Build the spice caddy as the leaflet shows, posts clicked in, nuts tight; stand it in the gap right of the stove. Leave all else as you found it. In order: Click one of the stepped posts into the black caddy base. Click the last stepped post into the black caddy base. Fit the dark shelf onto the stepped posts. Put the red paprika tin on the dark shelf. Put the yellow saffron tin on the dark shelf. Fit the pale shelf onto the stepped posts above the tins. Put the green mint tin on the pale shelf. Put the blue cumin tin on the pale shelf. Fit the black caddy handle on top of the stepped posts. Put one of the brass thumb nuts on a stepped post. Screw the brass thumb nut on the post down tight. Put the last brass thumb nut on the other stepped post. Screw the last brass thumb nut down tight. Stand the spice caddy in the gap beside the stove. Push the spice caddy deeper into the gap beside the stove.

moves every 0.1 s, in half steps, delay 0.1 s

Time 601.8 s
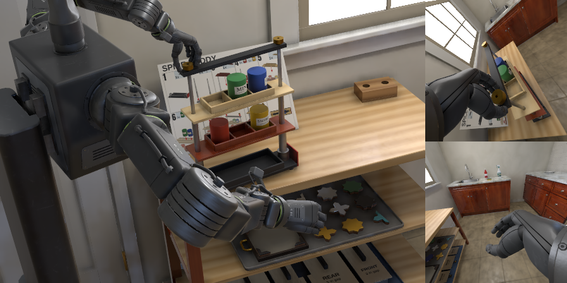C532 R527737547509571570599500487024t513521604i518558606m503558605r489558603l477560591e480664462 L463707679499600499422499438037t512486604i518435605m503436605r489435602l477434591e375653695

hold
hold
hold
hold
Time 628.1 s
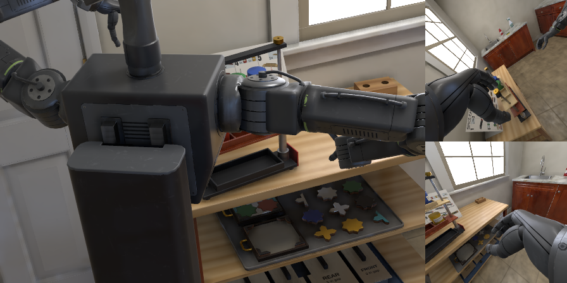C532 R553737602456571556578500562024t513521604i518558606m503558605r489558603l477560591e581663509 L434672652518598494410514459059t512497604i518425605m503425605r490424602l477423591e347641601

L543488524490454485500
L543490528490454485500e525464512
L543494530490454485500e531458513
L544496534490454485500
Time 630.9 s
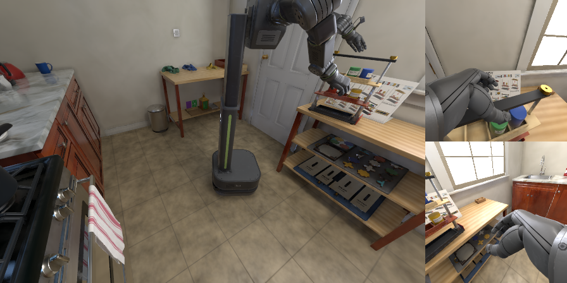C537 R655559442544571555578500438024t513521604i518558606m503558605r489558603l477560591e570486393 L729524522545571446423500437059t512497604i518425605m503425605r490424602l477423591e650473592

L497498504
hold
L498510500
L498532498
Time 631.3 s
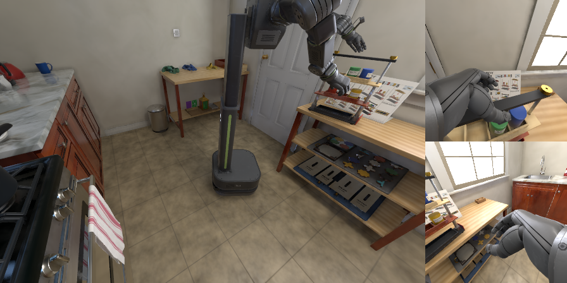C537 R655559442544571555578500438024t513521604i518558606m503558605r489558603l477560591e570486393 L729524522545571445423500436059t512497604i518425605m503425605r490424602l477423591e650473592

L501548496e506526485
L503552496
L505546495
L503540494
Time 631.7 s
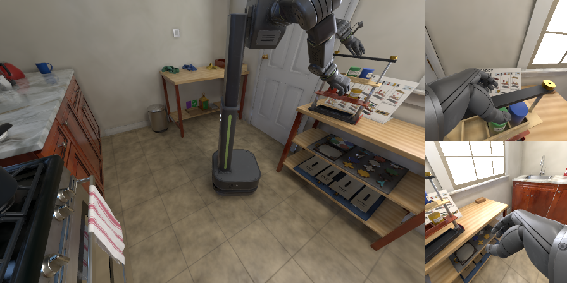C537 R655559442544571555578500438024t513521604i518558606m503558605r489558603l477560591e570486393 L729530522545571445423500436059t512497604i518425605m503425605r490424602l477423591e651477590

L501528496
hold
hold
hold
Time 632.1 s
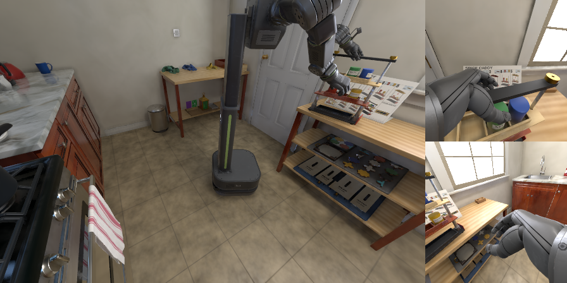C537 R655559442544571555578500438024t513521604i518558606m503558605r489558603l477560591e570486393 L730535521545571446423500436059t512497604i518425605m503425605r490424602l477423591e652480588

Ll500499500
hold
Lt500495500i500503500m500503500r500503500
L498500502498498498500t500493500i500506500m500505500r500506500l499500500
Lm500505500
Lt500495500i500506500m500505500r500505500
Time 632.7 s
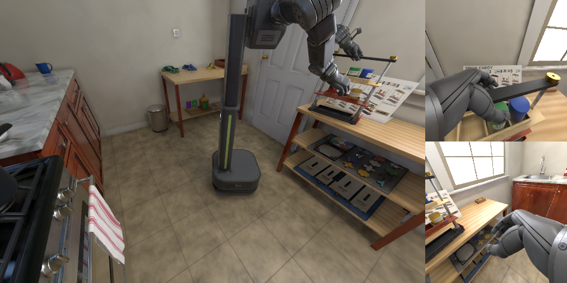C537 R655559442544571555578500438024t513521604i518558606m503558605r489558603l477560591e570486393 L730536521545571446423500436051t512492604i518429605m503428605r490428602l477423591e652481588

Lt500495500i500505500m500505500r500505500
Li500505500m500505500r500505500l500499500
Lt500496500i500505500m500505500r500505500
Lt500497500i500505500m500505500r500505500
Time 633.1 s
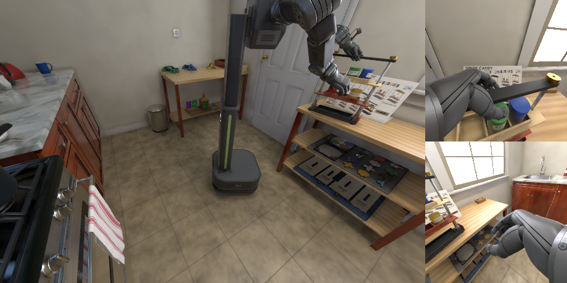C537 R655559442544571555578500438024t513521604i518558606m503558605r489558603l477560591e570486393 L730536521545571446423501436040t512487604i518434605m503434605r490433602l477424591e652481588

Lt500497500i500505500m500505500r500504500
Lt500497500i500505500m500505500r500505500
Lt500497500i500505500m500505500r500504500
Lt500497500i501500500m500505500r500504500
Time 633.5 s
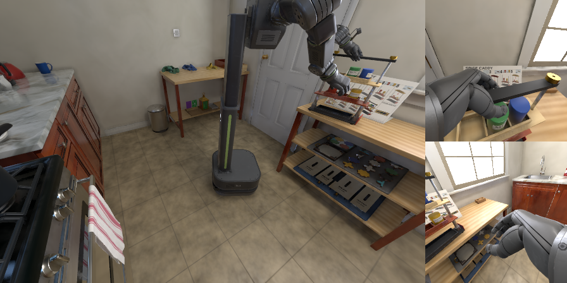C537 R655559442544571555578500438024t513521604i518558606m503558605r489558603l477560591e570486393 L730536521545571446423500436031t512484604i518440605m503440605r490439602l477423591e652481588

Lt500497500i500499500m500505500r500504500
Lt500497500m500505500r499504500
Lt500497500m500505500r499504500
Lt500497500m500505500r500504500
